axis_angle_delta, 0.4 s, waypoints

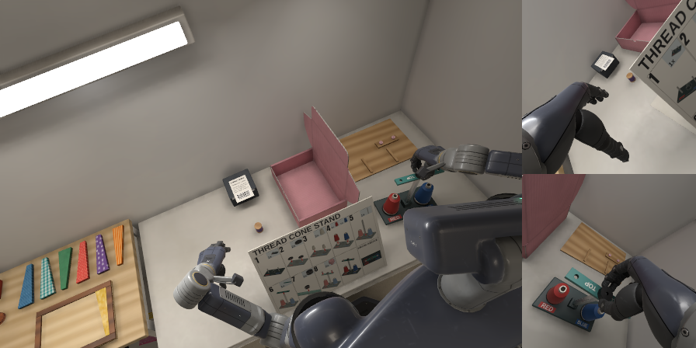R 374 -317 239, -1 -1 -100, 99 -17 -1, 19, tips 15 28 124, 24 62 125, 6 63 125, -10 41 57, -22 41 52. L 400 380 218, 0 0 -100, -90 43 0, 96, tips 15 12 123, 21 -106 124, 4 -106 125, -13 -107 122, -28 -104 102. Base. Camera 16 249 1151, 56 -10 -82, -41 -89 -18

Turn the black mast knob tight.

right position: 0.2 -0.1 0.0; rotation: -0.01 -0.01 -1.00 39.3; gripper: 0.5; thumb: 0.2 1.7 -0.5; index: -0.1 -0.7 -0.2; middle: 0.0 -0.9 -0.3; ring: 0.0 0.1 -0.1; little: 0.0 0.1 -0.1
left position: 0.1 0.0 0.0
base: 0.0 0.0 0.0
